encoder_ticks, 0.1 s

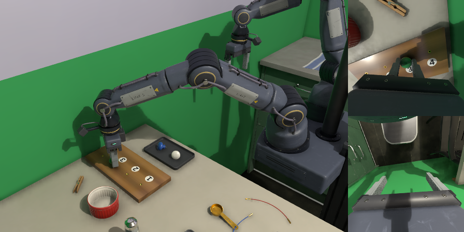R joints -53 33 -11 91 -9 71 47, 372 58 204, 0 0 -100, 0 100 0, 110. L joints 53 44 8 55 -20 68 -157, 412 661 37, 0 0 -100, 92 -40 0, 31. Torso joints 542. Camera -351 1087 727, 63 -58 -52, -68 -73 -1
1441,2424,1920,3079,1947,2856,2583,110,2654,2543,2135,2669,1820,2816,266,31,542

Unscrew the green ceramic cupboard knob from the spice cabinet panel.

1441,2425,1920,3078,1947,2856,2583,110,2624,2543,2071,2670,1869,2808,586,25,541
